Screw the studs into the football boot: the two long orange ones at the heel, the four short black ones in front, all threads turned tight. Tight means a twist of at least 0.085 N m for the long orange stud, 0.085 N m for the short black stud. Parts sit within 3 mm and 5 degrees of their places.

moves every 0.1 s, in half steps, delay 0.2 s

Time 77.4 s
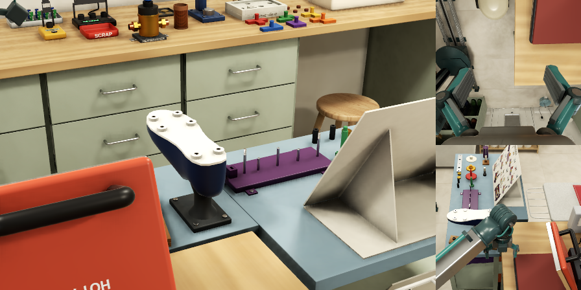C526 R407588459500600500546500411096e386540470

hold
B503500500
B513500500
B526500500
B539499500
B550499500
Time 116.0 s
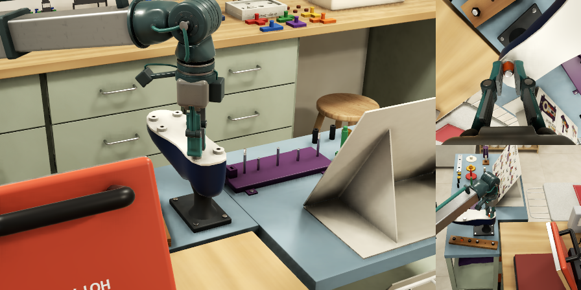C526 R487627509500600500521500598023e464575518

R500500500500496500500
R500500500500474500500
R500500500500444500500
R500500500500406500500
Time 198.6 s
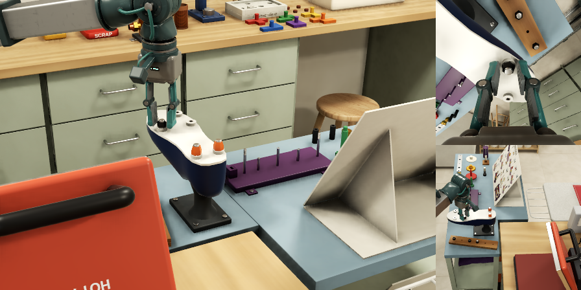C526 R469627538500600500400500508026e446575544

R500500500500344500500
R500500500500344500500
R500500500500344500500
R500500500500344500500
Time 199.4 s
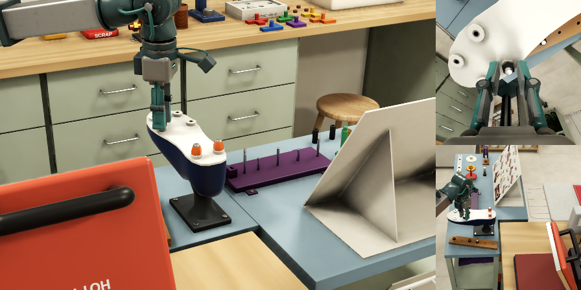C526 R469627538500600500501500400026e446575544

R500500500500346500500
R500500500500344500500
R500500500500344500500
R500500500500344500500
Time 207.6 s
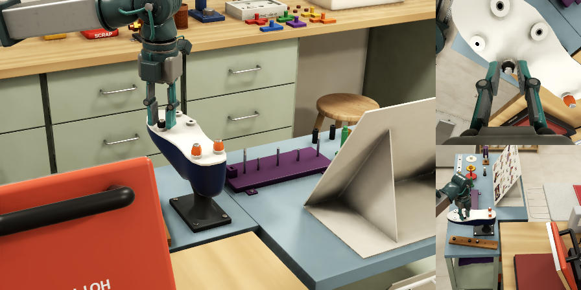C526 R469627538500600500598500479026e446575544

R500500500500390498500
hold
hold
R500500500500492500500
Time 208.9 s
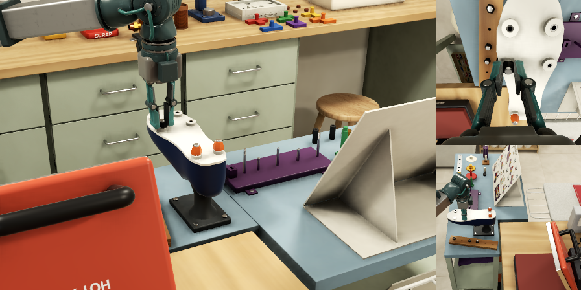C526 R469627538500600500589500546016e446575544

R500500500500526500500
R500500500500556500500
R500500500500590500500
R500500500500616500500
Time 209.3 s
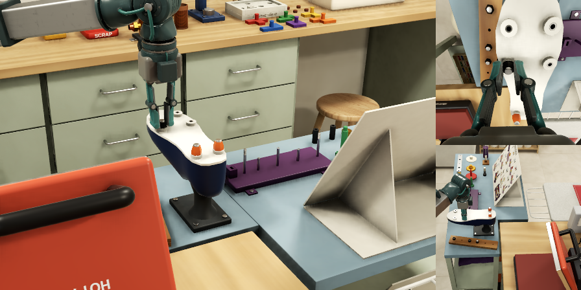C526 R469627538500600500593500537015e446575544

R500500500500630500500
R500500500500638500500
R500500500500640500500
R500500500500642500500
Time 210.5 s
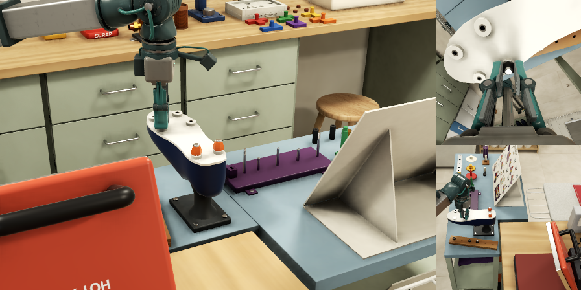C526 R469627538500600500480500402015e446575545

R500500500500640500500
R500500500500640500500
R500500500500628500500
R500500500500614500500
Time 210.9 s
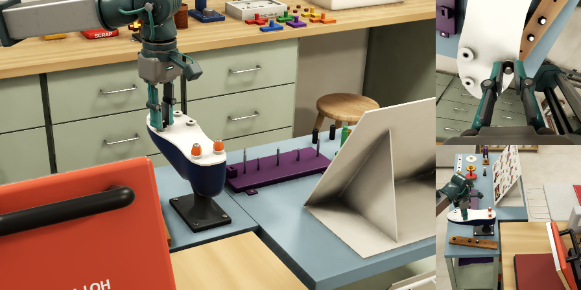C526 R469627538500600500419500442015e446575545

R500500500500592500500
R500500500500572500500
R500500500500552500500
R500500500500536500500
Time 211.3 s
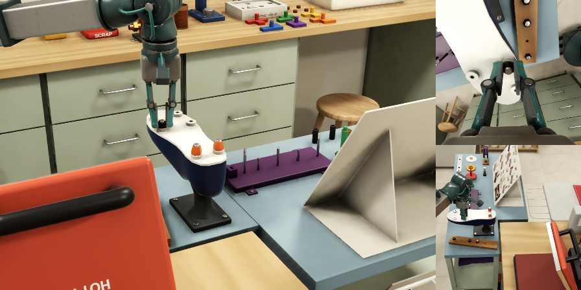C526 R469627538500600500400500493015e446575545

hold
hold
hold
hold
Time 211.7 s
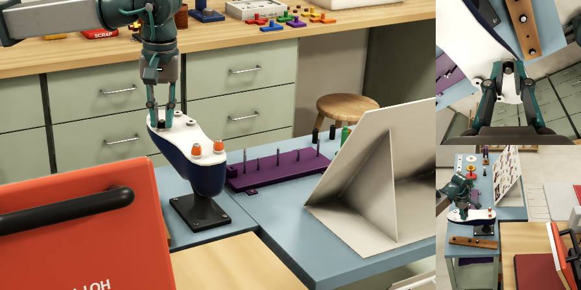C526 R469627538500600500400500508015e446575545

R500500500500502498500
hold
hold
R500500500500502500510
hold
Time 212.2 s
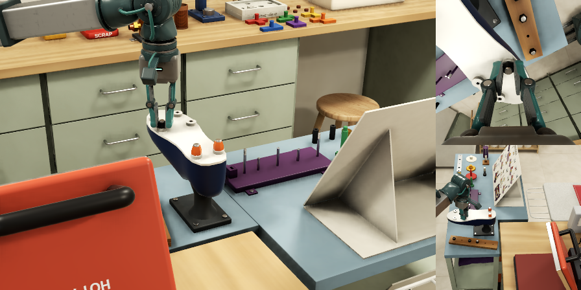C526 R469627538500600500400500508015e446575545

hold
hold
R500498500500496500500
R500488500500480500500
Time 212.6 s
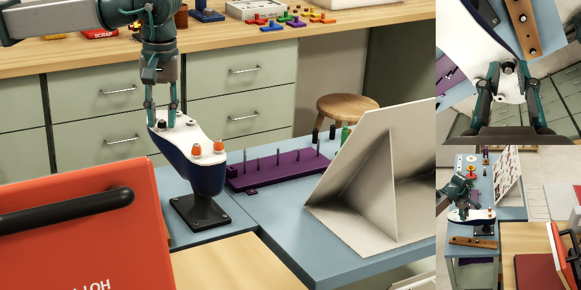C526 R469627538500600500400500509026e446575545

R500474500498458500500
R498452496496422500500
R494434486496390500500
R485436455496366498500
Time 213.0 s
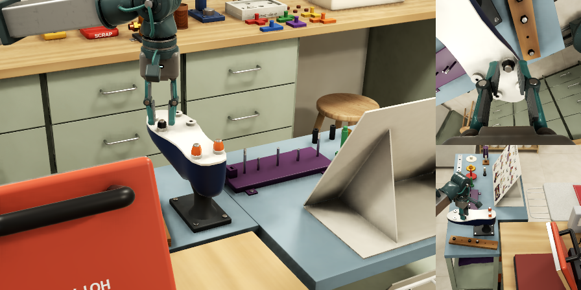C526 R469624537500600499400500491026e446572545

R476450425496356498500
R469484403496352496500
R469516399496350496500
R473558415496350496500
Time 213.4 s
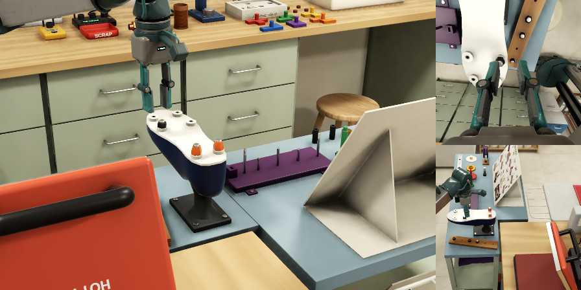C526 R466616529502600498432500427026e442565538

R480594437498354496500
R487628464498378496500
R495646482500406496500
R498644494500442498500
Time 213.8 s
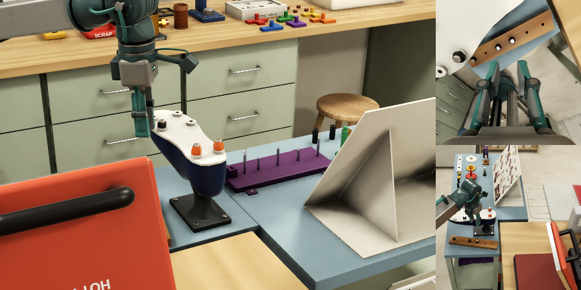C526 R463627517506600500502500400026e437575527

R500630498
R500600500
R498570500
R498538500
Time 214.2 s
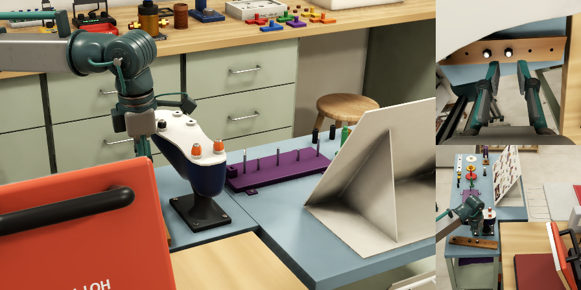C526 R463648516506600502527500404026e436594525

hold
R500506500
hold
hold
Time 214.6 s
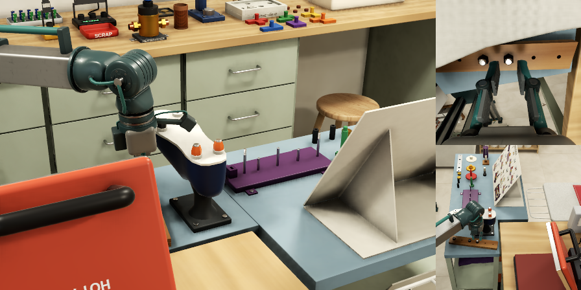C526 R463653516506600502527500404026e436598525

R500506500
R500514500
R500528500
R502540500
R500540500
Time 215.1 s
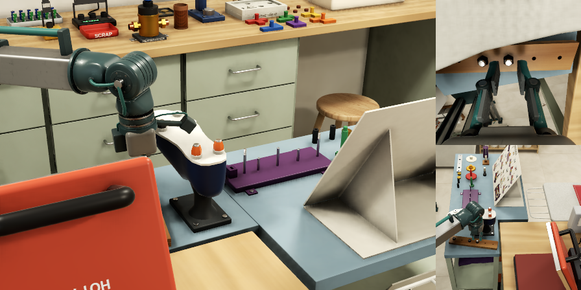C526 R463655516506600502527500404026e436600525

R500534500
R500520500
R500508500498500498500
hold
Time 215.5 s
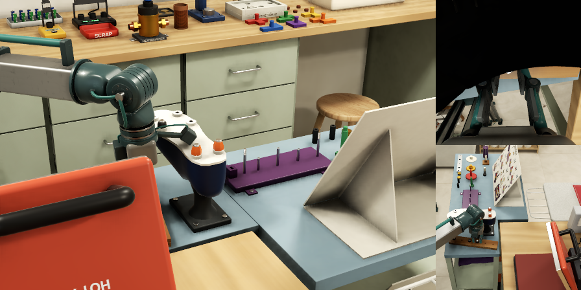C526 R463660516506600502527500404026e436605525

hold
hold
R500500500500500500474
hold
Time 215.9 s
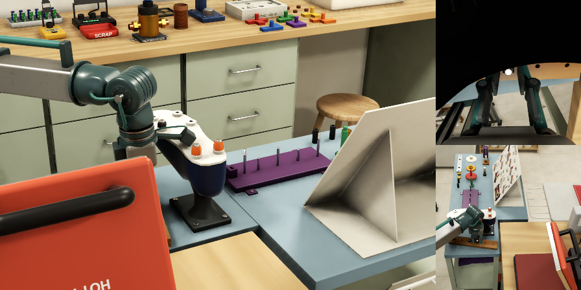C526 R463661516507600501527499404026e436605526

hold
hold
hold
hold
hold
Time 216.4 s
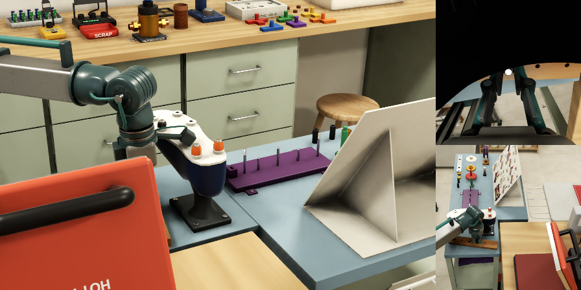C526 R463661516507600501527499404016e436605526

R500490500
R500478500
R500452500
R500426500
R500394500500490500500
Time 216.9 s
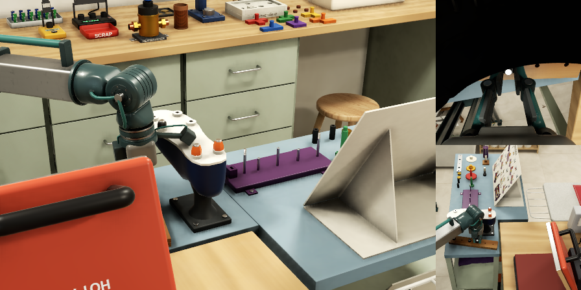C526 R463659516507600501527499404015e436602526

R500368500500474500500
R500350502500440500500
R502344504500406502500
R510356514500376502500
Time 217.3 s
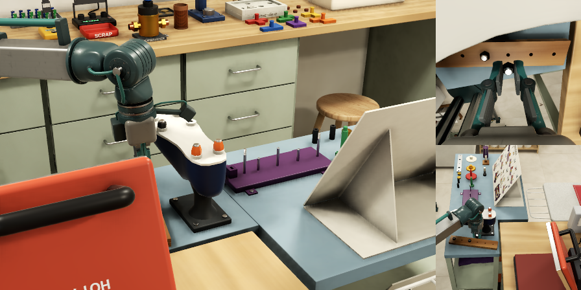C526 R463643516507600502534499406015e436587525

R521374529500358502500
R540408553500350502500
R557438578500348502500
R575466601500346500500
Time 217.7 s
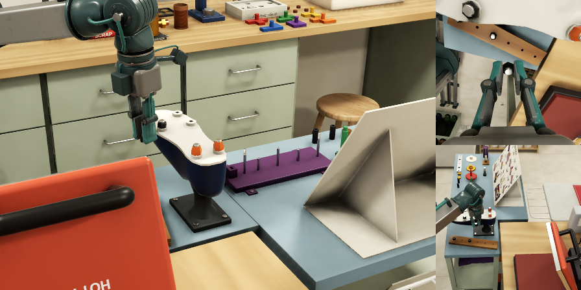C526 R464621519504600505583499444015e441568526

R584488615500346500500
R580508611500348500500
R569522596500354502500
R548532566500378502500
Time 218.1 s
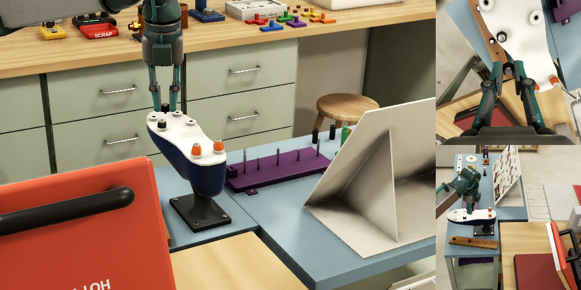C526 R475615534499600506597500523015e455564540

R527534539502408500500
R511526516502444500500
hold
hold
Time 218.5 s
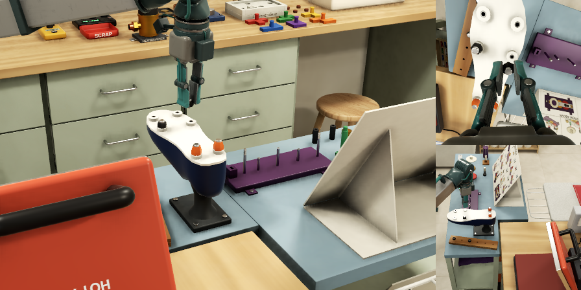C526 R483619544495600504565501576015e463569548

hold
hold
hold
R500502500
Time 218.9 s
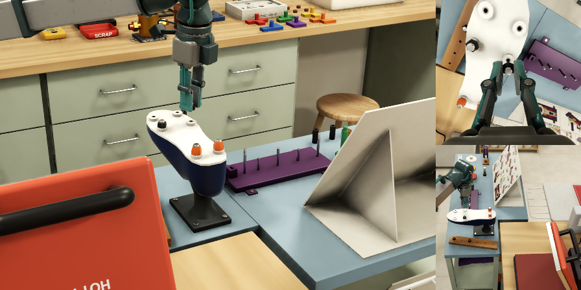C526 R483621545494600504558500581015e463569548

R500508500
R500512498
R500514498
R500516498
R500516500
R500516500
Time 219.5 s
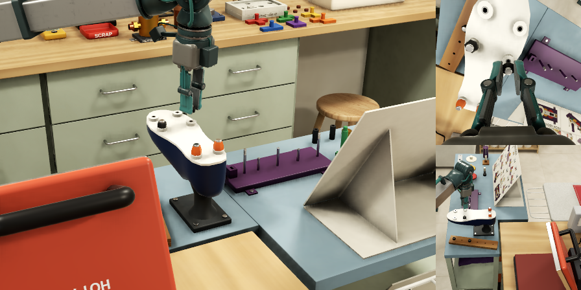C526 R483622544494600504558500581015e463571548

R500514500
R500514500
R500512500
R500512500
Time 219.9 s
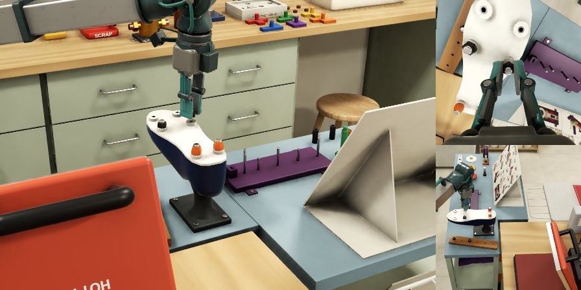C526 R483625544494600504558500581015e463573548

R500512500
R500510500
hold
R500500500
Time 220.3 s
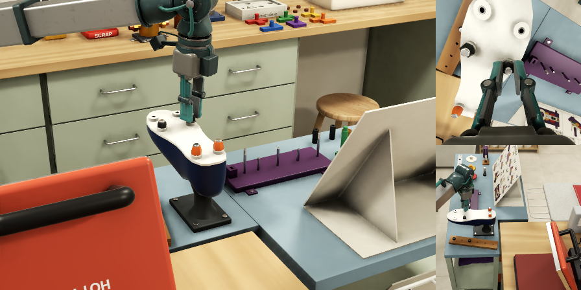C526 R483626544494600504558500581015e463574548

hold
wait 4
R500500500500526500500
R500500500500558500500
R500500500500596500500
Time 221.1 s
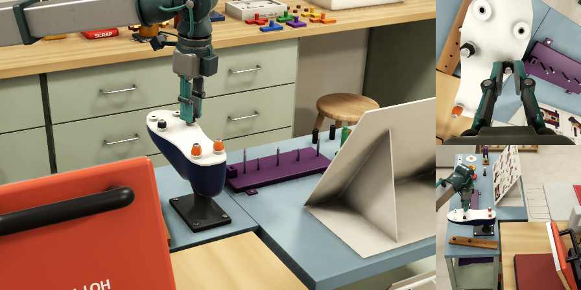C526 R483626544494600504560500580015e463574548

R500500500500624500500
R500500500498642500500
R500500500498652500500
R500500500500654500500
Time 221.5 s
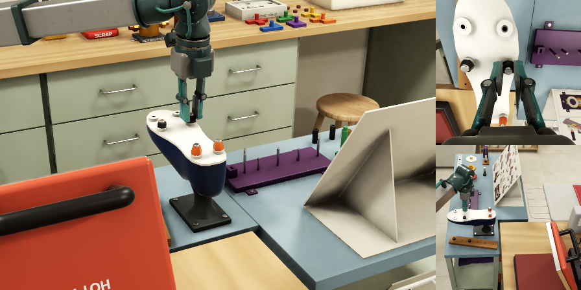C526 R483626544498600506594500535015e461574547

R500500500500656500500
R500500500500656500500
R500500500500656500500
R500500500500656500500
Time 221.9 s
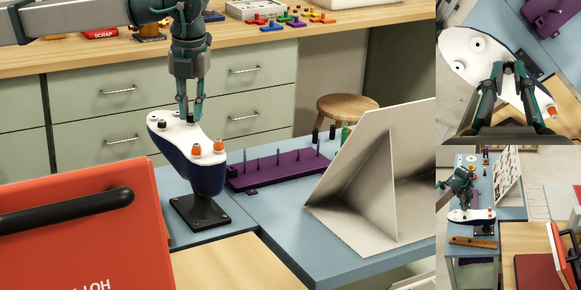C526 R483626544503600506589500454015e458574547

R500500500500656500500
R500500500500656500500
R500500500500656500500
R500500500500656500500
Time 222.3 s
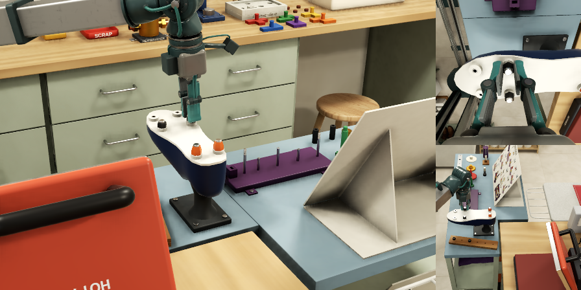C526 R483626544506600502526500403015e456574549

R500500500500656500500
R500500500500656500500
R500500500500656498500
R500500500500656498500
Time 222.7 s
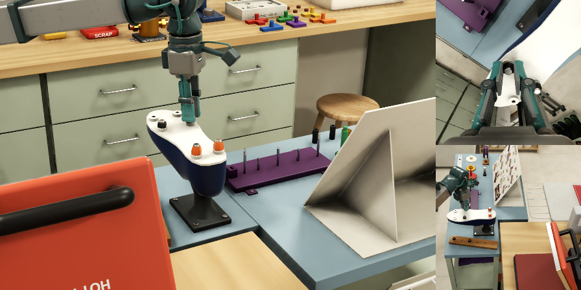C526 R483626544505600496446500416015e456575552

R500500500500656498500
R500500500500656500500
R500500500500656498500
R500500500500656498500
